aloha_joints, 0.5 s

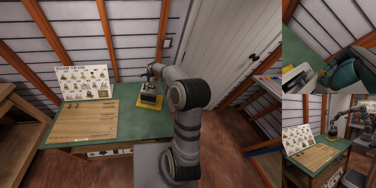R joints 1 25 10 92 -22 27 25, 600 61 227, 2 0 -100, 100 -4 2, 8, tips 15 25 104, 13 53 106, 5 38 58. Torso joints 577. Base. Camera 17 154 746, 65 -4 -76, -6 -100 0
[0.019, 0.433, 0.174, 1.609, -0.380, 0.466, 0.437, 0.10, 0.015, 0.025, 0.104, 0.013, 0.053, 0.106, 0.005, 0.038, 0.058, 0.577, 0.000, 0.000, 0.000]

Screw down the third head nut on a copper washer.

[0.019, 0.433, 0.174, 1.609, -0.380, 0.466, 0.437, 0.00, 0.007, 0.035, 0.104, 0.021, 0.043, 0.105, 0.005, 0.038, 0.057, 0.577, 0.000, 0.000, 0.000]
